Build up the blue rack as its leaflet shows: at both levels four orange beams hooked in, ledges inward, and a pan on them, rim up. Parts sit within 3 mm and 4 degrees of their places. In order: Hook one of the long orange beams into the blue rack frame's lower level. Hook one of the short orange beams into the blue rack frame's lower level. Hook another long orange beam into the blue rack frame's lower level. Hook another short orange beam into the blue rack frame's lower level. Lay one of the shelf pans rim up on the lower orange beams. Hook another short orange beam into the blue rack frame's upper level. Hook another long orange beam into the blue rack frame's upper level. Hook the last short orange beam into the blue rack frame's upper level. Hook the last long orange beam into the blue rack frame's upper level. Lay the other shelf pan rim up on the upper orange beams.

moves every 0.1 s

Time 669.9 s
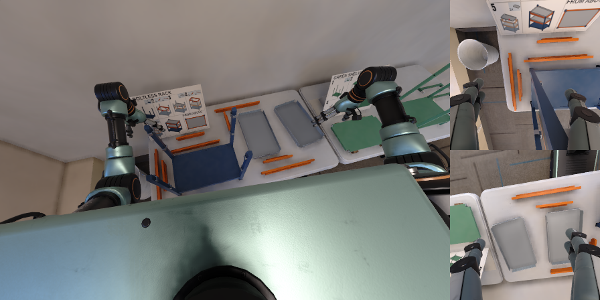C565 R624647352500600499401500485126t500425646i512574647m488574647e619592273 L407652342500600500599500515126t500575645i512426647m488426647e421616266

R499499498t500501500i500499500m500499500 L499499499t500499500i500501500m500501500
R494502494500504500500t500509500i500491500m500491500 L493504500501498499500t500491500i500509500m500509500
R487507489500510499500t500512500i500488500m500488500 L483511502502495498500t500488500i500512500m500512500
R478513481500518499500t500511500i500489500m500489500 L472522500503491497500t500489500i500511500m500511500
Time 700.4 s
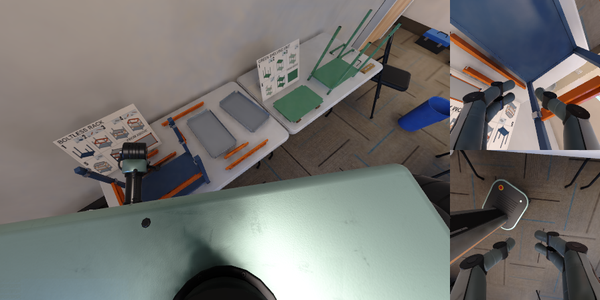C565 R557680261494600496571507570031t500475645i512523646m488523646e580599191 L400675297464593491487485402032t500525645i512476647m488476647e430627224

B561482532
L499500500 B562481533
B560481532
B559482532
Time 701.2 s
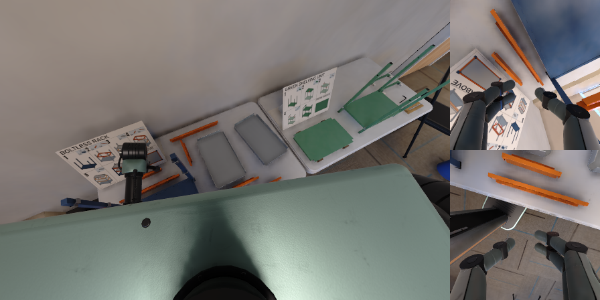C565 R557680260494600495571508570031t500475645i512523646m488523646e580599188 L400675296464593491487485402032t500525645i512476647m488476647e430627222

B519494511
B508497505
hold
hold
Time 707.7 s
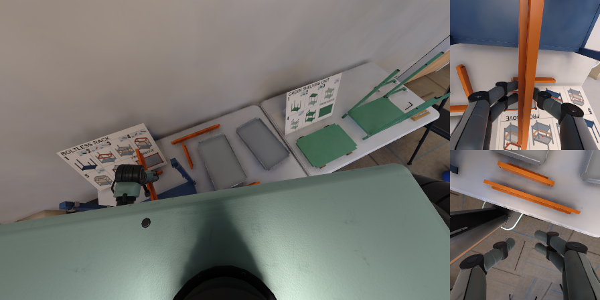C565 R557680260494600496571508570031t500475645i512523646m488523646e581599190 L407681291477596516409485460015t500516644i512483646m488484646e425622203

L514488499501531500500
L513489499501531500500
L513489499501531499500
L512489498501530499500
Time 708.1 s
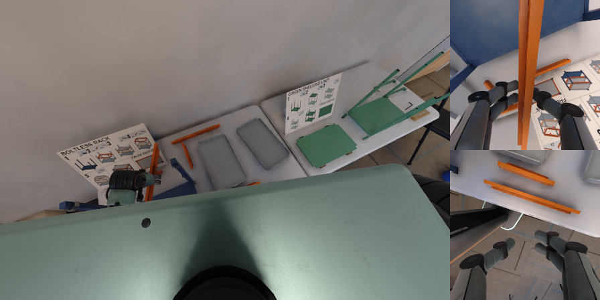C565 R557680260494600496571508570031t500475645i512523646m488523646e581599190 L413677291488596525401486505015t500516644i512483646m488484646e421618197

L510489499501531499500
L507490498500531499500
L504489499500532499500
L500489498499531499500
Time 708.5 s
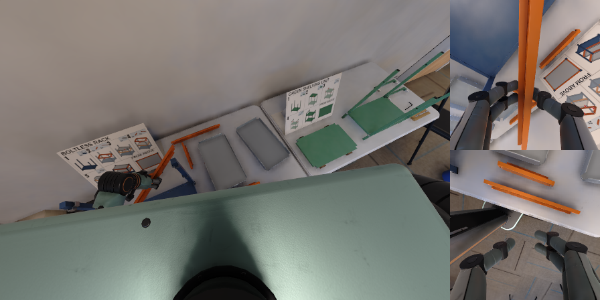C565 R557680260494600496571508570031t500475645i512523646m488523646e581599190 L417672290502596529415487550015t500516644i512483646m488484646e408613195

L494489498497531500500
L488490499496531501500
L480492498496528501500
L474494498496524502500
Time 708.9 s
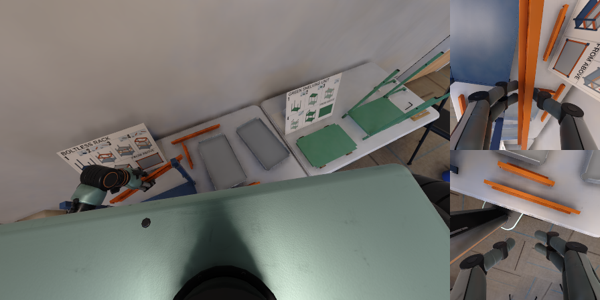C565 R557680260494600496571508570031t500475645i512523646m488523646e581599190 L412668289513597520446490583015t500516644i512483646m488484646e390603200

L474497498496518503500
L477499498496512503500
L487499498498506502500
hold
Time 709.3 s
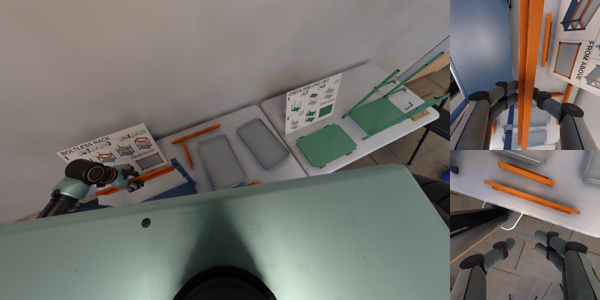C565 R557680260494600496571508570031t500475645i512523646m488523646e581599189 L403668288513598512464493593015t500516644i512483646m488484646e381596204

hold
hold
hold
hold
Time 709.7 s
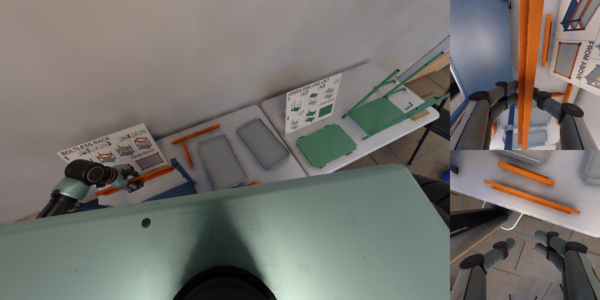C565 R557680260494600496571508570031t500475645i512523646m488523646e581599190 L402668288512598513464493593015t500516644i512483646m488484646e381595204

L503502496500501501500
L505505490
L507506487500501501500
L507506487
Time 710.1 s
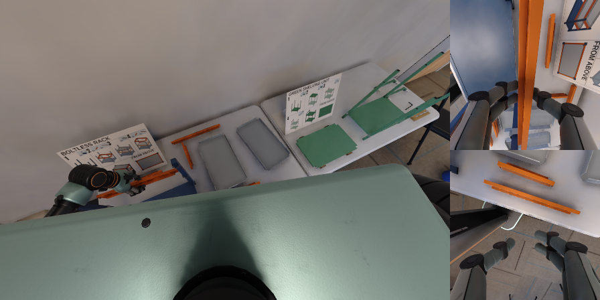C565 R557680260494600496571508570031t500475645i512523646m488523646e581599190 L404671284511599512465492593015t500516644i512483646m488484646e382595202

L508505489500501500500
L508505490
L507503493
L507502495500499500500
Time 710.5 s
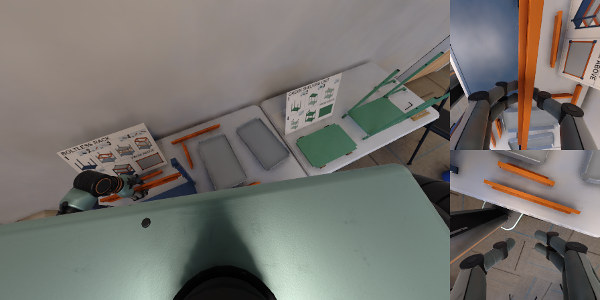C565 R557680260494600496571508570031t500475645i512523646m488523646e581599190 L407673280511599512466492594015t500516644i512483646m488484646e384596198

L506501495500497500500
L505501494500496500500
L504501495500496500500t500479490i500520491
L502502495500497500500
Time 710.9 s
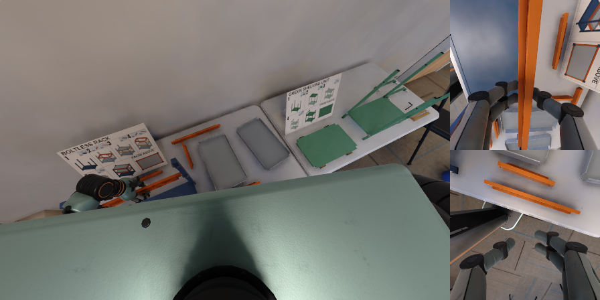C565 R557680260494600496571507570031t500475645i512523646m488523646e581599190 L409674278511599513460492592015t500516644i512483646m488484646e386596196

L501504496
L500506498
L500508500
L500508501
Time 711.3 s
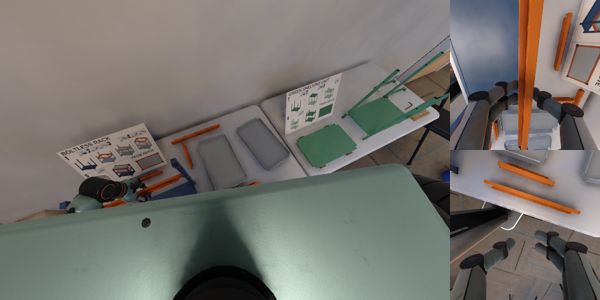C565 R557680260494600496571508570031t500475645i512523646m488523646e581599190 L408677277511599513460492591015t500516644i512483646m488484646e388597195

L500509500
L501508500
L501505500
hold
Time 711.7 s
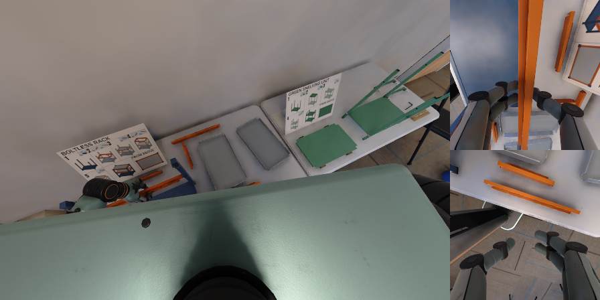C565 R557680260494600496571508570031t500475645i512523646m488523646e581599190 L408680277510599513460492591015t500516644i512484646m488484646e392601194

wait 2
Lt500489496i500510497m500510497
L500500500t500501500i500501500m500501500
L500499500t500502500i500499500m500499500
L500498500t500502500i500497500m500497500
L500494500t500503500i500496500m500496500
L501490500t500508500i500492500m500491500
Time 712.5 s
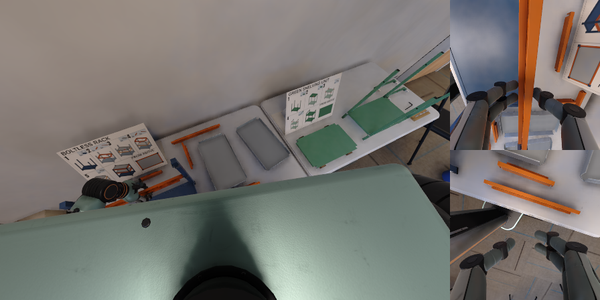C565 R557680260494600496571508570031t500475645i512523646m488523646e581599190 L408679277510599513460492591022t500519645i512481646m488481647e390600194

L500483500t500517500i500485500m500484500
L500477500500498500500t500515501i500486500
L499476502500491500500
L497477504499483500500
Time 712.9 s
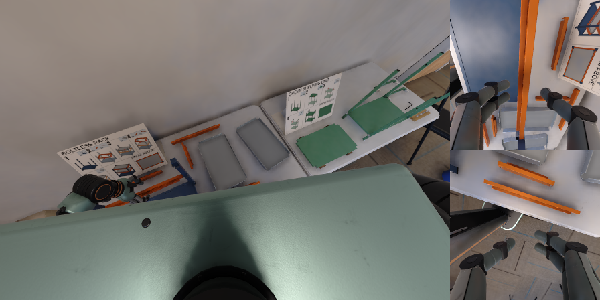C565 R557680260494600496571508570031t500475645i512523646m488523646e581599190 L408670278509599514455492589052t500535645i512466646m488466647e381590197

L492479509498477501500m500498500
L487482513497473501500
L484486516497471500500
L481490518496470500500
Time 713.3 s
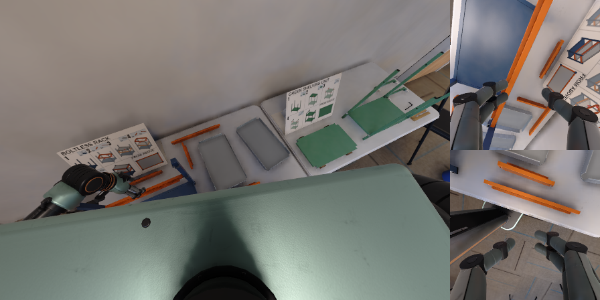C565 R557680260494600496571508570031t500475645i512523646m488523646e581599190 L402663282503599513424494565054t500536646i512465646m488465647e374584204

L479494519497470500500
L478497520497470500500
L477499521497470500500
L477501522498470499500
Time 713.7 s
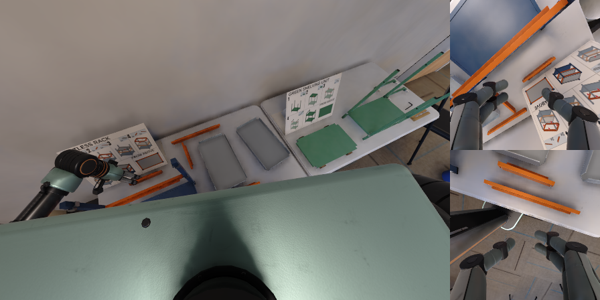C565 R557680260494600496571508570031t500475645i512523646m488523646e581599190 L392661291499600508403497525054t500536646i512465646m488465647e378593210

L476503521498471499500
L476504521498471500500
L477506520498470500500
L478509519499470500500
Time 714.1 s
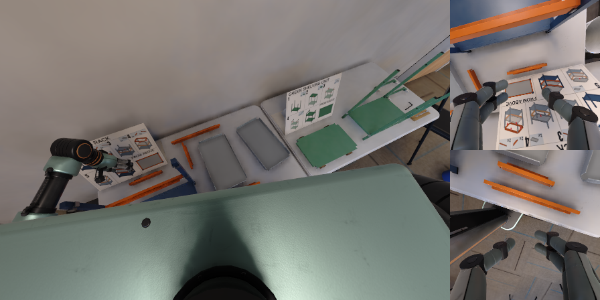C565 R557680260494600496571508570031t500475645i512523646m488523646e581599189 L382664300498600504402499480054t500536646i512465646m488465647e383602219

L480511517499471500500
L482513516499471500500
L485515513499471500500
L488517510500470500500
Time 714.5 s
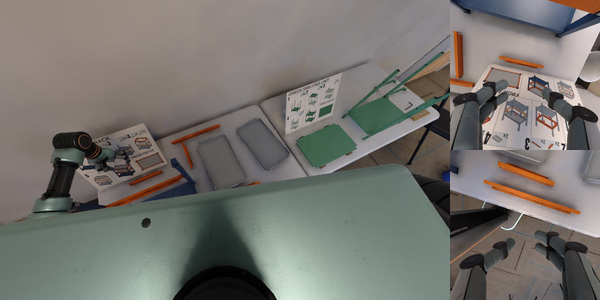C565 R557680260494600496571508570031t500475645i512523646m488523646e581599189 L373670307498600501421499439054t500536646i512465646m488465647e388608229

L491519507500470500500
L494522504500471499500
L497524502500471499500
L500527499500470500500
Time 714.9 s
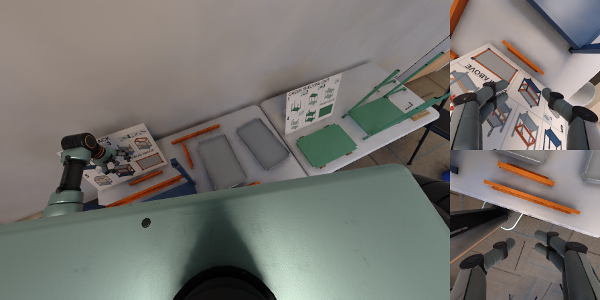C565 R557680260494600496571508570031t500475645i512523646m488523646e581599189 L370680310499600500456499410054t500536646i512465646m488465647e392612234

L503529497501470500500
L506531495501471500500
L508534492500470500500
L510536491500470500500
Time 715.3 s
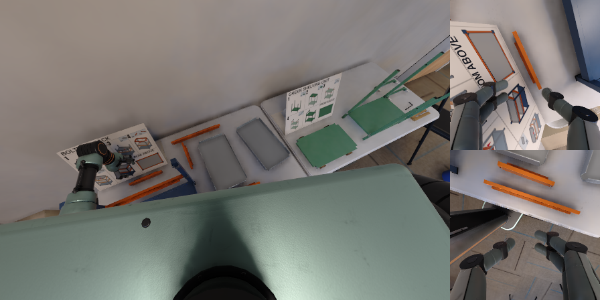C565 R557680260494600496571508570031t500475645i512523646m488523646e581599189 L372694308500600500500500400054t500536646i512465646m488465647e398616235

L511535490500472500500
L512533489501475500500
L510526491501481500500
L507518493500487500500
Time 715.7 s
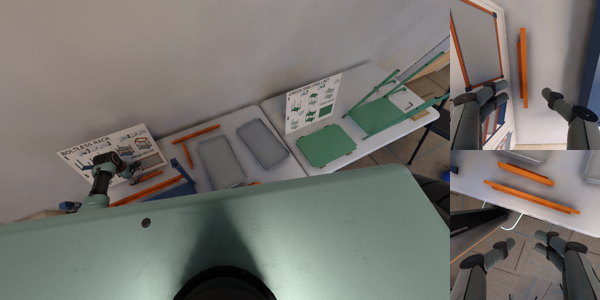C565 R557680260494600496571508570031t500475645i512523646m488523646e581599189 L377708304500600500536500407054t500536646i512465646m488465647e404619236

L503508497500493500500
L502502499
hold
hold
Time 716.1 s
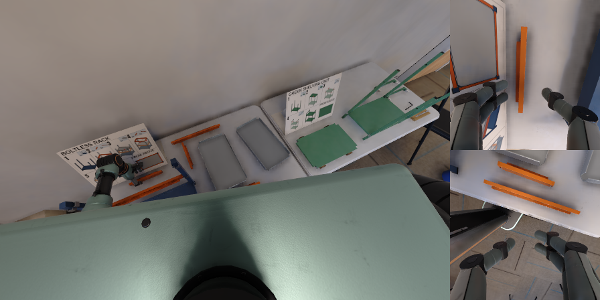C565 R557680260494600496571508570031t500475645i512523646m488523646e581599189 L378711303500600500542500409054t500536646i512465646m488465647e405619236

L500509499500500501500
L500520498
L500528499
L500531500
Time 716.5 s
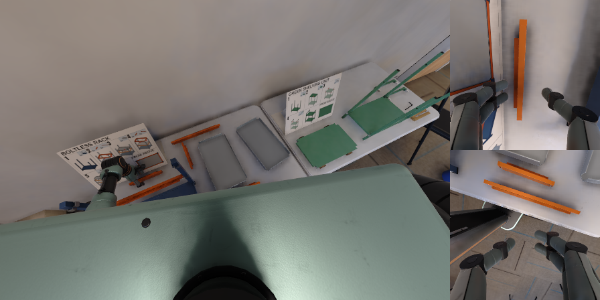C565 R557680260494600496571508570031t500475645i512523646m488523646e581599190 L377719303500600500542500409054t500536646i512465646m488465647e407620241

L501526500
L501518500
L500509499
L500502499
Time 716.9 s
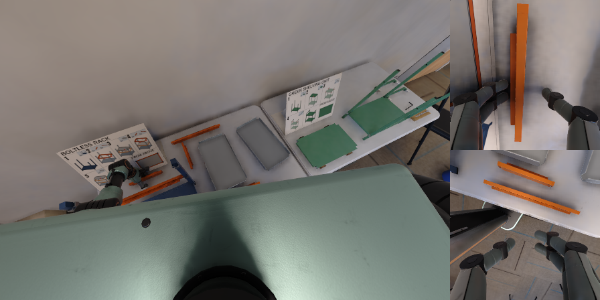C565 R557680260494600496571508570031t500475645i512523646m488523646e581599189 L378728302500600500542500409054t500536646i512465646m488465647e409619249

L500499499
hold
hold
hold
L500500499t500495500i500505500m500505500
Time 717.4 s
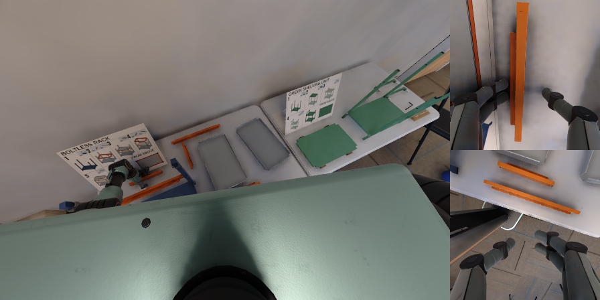C565 R557680260494600496571508570031t500475645i512523646m488523646e581599189 L378728302500600500542500409054t500536646i512465646m488465647e409619250

L500501499
Lt500495500m500505500
L501499500t500494500i500505500m500505500
Lt500494500i500505500m500505500
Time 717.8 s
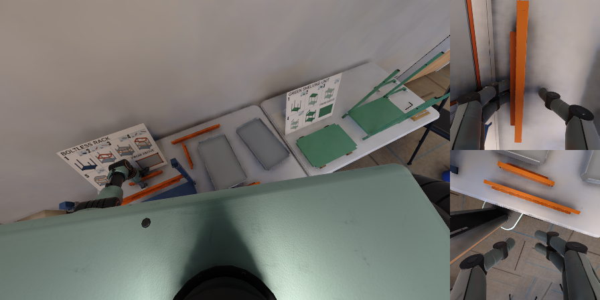C565 R557680260494600496571508570031t500475645i512523646m488523646e581599189 L377728302500600500542500409042t500529646i512470646m488470647e409619250

Lt500494500m500505500
Lt500494500i500505500m500505500
Lt500494500i500505500m500505500
Lt500494500i500505500m500505500
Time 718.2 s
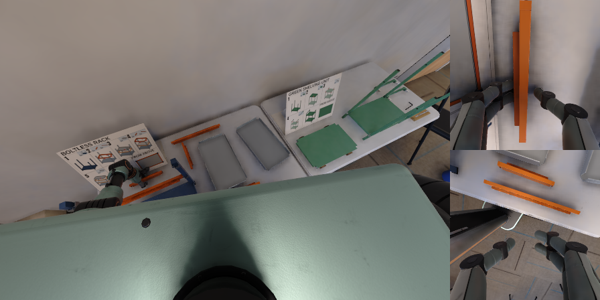C565 R557680260494600496571508570031t500475645i512523646m488523646e581599189 L377728302500600500542500409029t500522646i512476646m488476647e409619250

Lt500494500i500505500m500505500
Lt500494500i500505500m500505500
Lt500494500i500505500m500505500
Lt500494500i500505500m500505500
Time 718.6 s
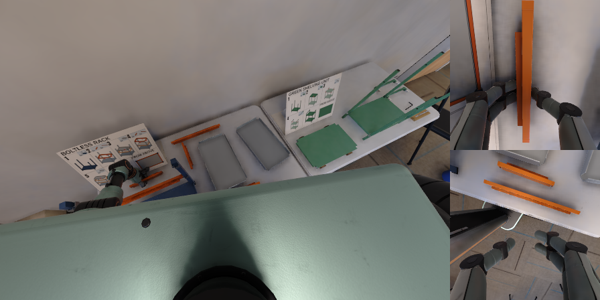C565 R557680260494600496571508570031t500475645i512523646m488523646e581599189 L378728302500600500542500409018t500516646i512480647m488481647e409619250

Lt500499500i500501500m500501500
Lt500490495i500508497m500508497
Lt500481490i500515494m500515494
Lt500475486i500520492m500520492
hold
